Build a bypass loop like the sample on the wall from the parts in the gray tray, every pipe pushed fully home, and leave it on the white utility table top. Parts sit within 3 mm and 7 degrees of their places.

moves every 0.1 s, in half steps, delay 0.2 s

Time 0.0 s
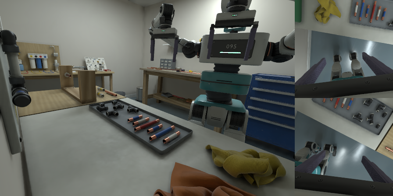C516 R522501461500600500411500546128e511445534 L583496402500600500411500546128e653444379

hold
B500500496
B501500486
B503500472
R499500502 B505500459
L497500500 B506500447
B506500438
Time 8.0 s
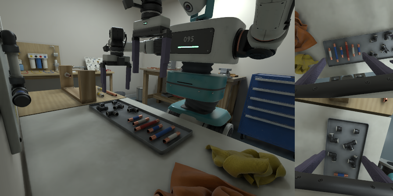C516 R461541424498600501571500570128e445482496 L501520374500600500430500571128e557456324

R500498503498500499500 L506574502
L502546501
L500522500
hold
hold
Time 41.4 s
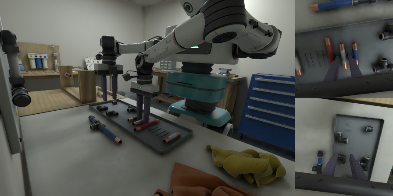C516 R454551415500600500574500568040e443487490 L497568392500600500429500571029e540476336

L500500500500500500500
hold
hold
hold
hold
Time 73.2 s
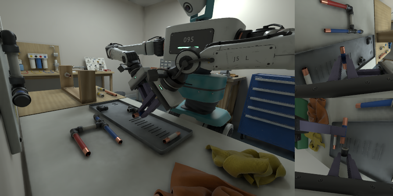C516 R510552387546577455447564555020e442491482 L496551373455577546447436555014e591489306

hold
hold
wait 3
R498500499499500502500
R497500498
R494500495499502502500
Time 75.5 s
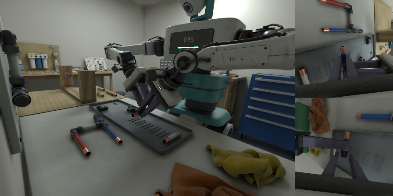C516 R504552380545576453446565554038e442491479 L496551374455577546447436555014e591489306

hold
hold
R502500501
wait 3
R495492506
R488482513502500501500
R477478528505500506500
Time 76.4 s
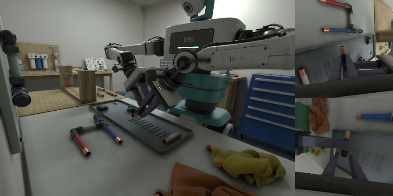C516 R504551381545576453446565554038e442491480 L495551374455577546447436555014e591489306

R467482545512500511500
R457500563520500520500e503466527
R449518577529500528500
R445528586535500533500
R444530591539498535500
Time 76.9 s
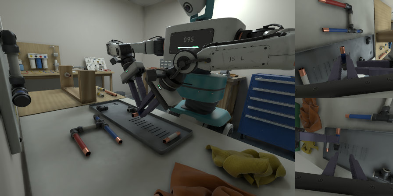C516 R495549393535586463440551561038e443485487 L495551374455577546447436555014e591489306

R443530589539498535500
R447528583535500533500
R460520562526500526500
R475512541517500517500e497492488
R488506521
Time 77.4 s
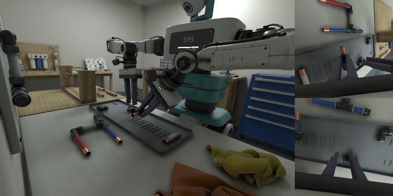C516 R481556417506600494430508571038e443481487 L496551374455577546447436555014e591489306

R495502506503500502500
hold
hold
R501510498502498501500
R501524498
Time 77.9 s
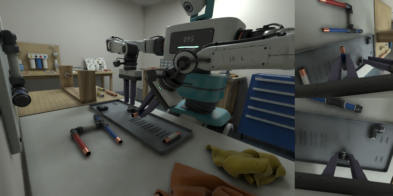C516 R478557421500600500430500571038e442480486 L495551374455577546447436555014e591489306

R500538500
R499546502
R500538500
R500526500
R500512500
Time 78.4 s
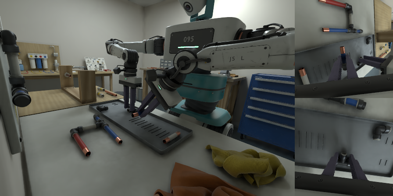C516 R478567421500600500429499571038e442485484 L495551374455577546447436555014e591489306

hold
hold
R500500500500500500462
hold
hold
hold
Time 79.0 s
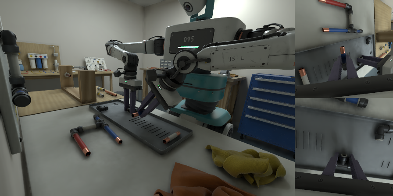C516 R478568420500600500429500571032e442485484 L495551374455577546447436555014e591489306

hold
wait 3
R500488500
R501472498
R497460493
R495454489
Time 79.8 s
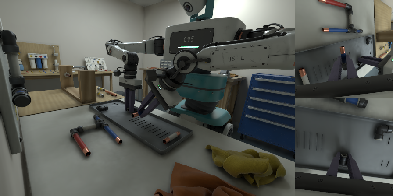C516 R478566420500600500429500571025e442485484 L495551374455577546447436555014e591489306

R495466486
R495484486
R496494492
hold
R500500500
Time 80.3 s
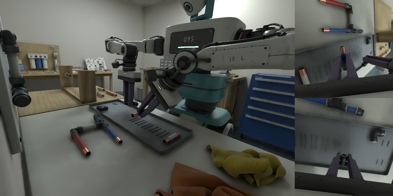C516 R477558417500600500429499571025e442481483 L495551374455577546447436555014e591489306

hold
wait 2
R500510500
R500524500e500504493
R500536500
R500540500
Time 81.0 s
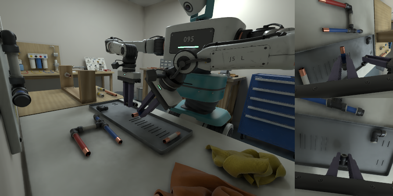C516 R477560417500600500429499571025e442482483 L496551374455577546447436555014e591489306

R500532500
R500520500502500501510
R500508500502500501509
hold
hold
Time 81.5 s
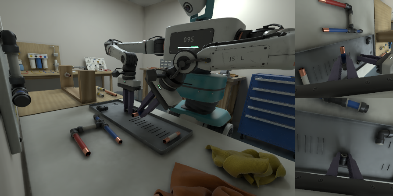C516 R477568417499600501429499571027e441485481 L495551374455577546447436555014e591489306

hold
R500500500
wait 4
R500488500
R500474500500500500505
R500458503500510500500
R499452504500524500500 L502500501
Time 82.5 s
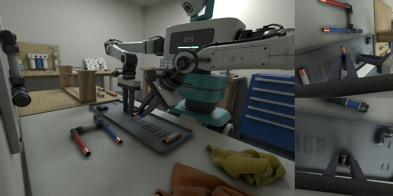C516 R477567417499600501429499571034e441485481 L495551374455577546447436555014e591489306

R500462510500546500500 L503500502
R499478514500568500500 L506500505e500492500
R500492517498582499500 L512498511
R500500520500590500500e504498522 L514498515
R500502520500594500500e506496519 L515500516
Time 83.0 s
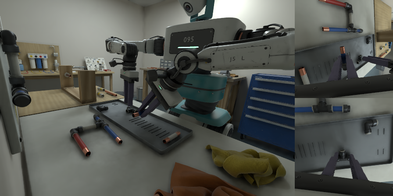C516 R477557420499600501465499594039e442481486 L497551375455577546447436555014e591488306

R502500518500594500500 L517500515
R502500518500590500500 L515500516
R500500517500582500500 L514500515
R498500513500562500500 L510500510
R500500507500540500500 L506500505
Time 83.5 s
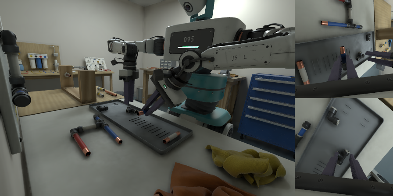C516 R477557425500600501550499587039e444482492 L501551379455577546447436555014e592488306

R500500503500520500500 L503500502
hold
hold
R500512500500500500500
R500526503500502500500
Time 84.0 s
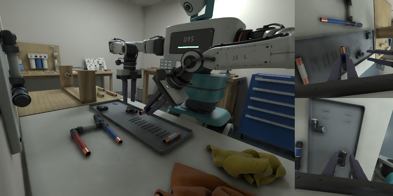C516 R477557427500600501571500571039e444482494 L502551380455577546447436555014e593488306

R500538503499504502500
R499546502499504502500
R500538500
R500526500
R500512500
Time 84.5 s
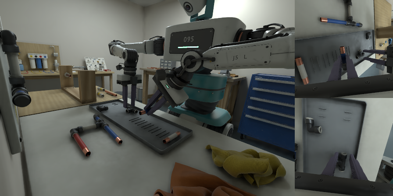C516 R477565427499600500572500569039e444485493 L502551380455577546447436555014e593488306

hold
hold
R500500500500500500461
hold
hold
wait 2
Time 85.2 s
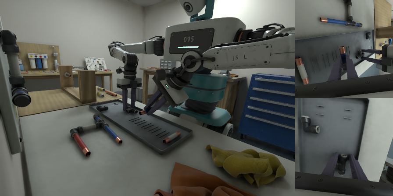C516 R477569427499600500572500569039e444487493 L502551380455577546447436555014e593488306

hold
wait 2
R500484500
R500466497498498499500e500478503
R497452480495486504500e496474492
R494446456489470509500
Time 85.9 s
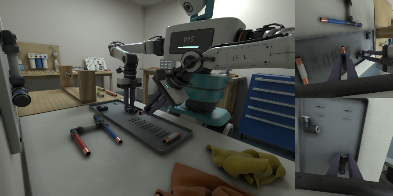C516 R477567427500600500572500569025e444486493 L502551380455577546447436555014e593488306

R491458420479444515500
R488474390471422516500
R488482373463412513500
R493484369460410508500
R496486379460416501500e498502499
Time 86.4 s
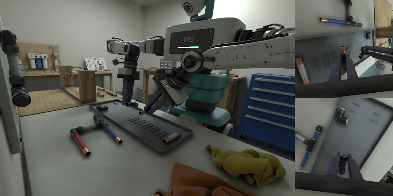C516 R475555407494598480529521593025e442482485 L502551380455577546447436555014e593488306

R498488390462422495500
R501488400467426491500
R506490406471432489500
R513490411473440486500e497542439
R528496427481456489500e502550440
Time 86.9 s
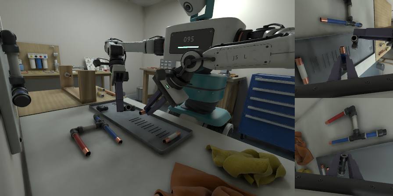C516 R474552376524585454462552576025e441485478 L502551380455577546447436555014e593488306

R541502446487474493500
R538504468494488498500 L502500501
R526504484
R513502492
R504500498
